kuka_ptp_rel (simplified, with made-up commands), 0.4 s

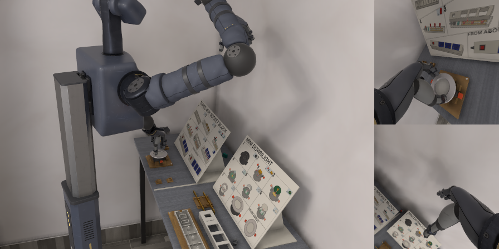R joints 126 43 -76 109 -94 97 -118, 476 -145 695, 15 1 -99, 99 6 15, 96, tips 15 -12 123, 21 106 124, 4 106 125, -13 107 122, -28 104 102. L joints 6 47 -58 117 -8 -85 101, 360 248 71, 0 -1 -100, -81 -59 0, 59, tips 17 -12 125, 25 -85 125, 7 -88 127, -10 -41 66, -21 -40 60. Torso joints 858. Base. Camera -386 -1243 1006, 47 77 -43, 86 -51 4

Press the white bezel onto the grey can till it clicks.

R: PTP_REL {A1 -0.10, A2 -0.13, A3 -0.09, A4 -0.11, A5 -0.12, A6 -0.08, A7 0.00}
L: PTP_REL {A1 0.03, A2 -0.02, A3 0.05, A4 -0.20, A5 0.09, A6 0.18, A7 -0.04}
L: GRIP(64.8)
L: SET_thumb({thumb_x -1.8, thumb_y 6.7, thumb_z -0.4})
L: SET_index({index_x -0.5, index_y -3.6, index_z -0.2})
L: SET_middle({middle_x -0.3, middle_y -0.1, middle_z -1.5})
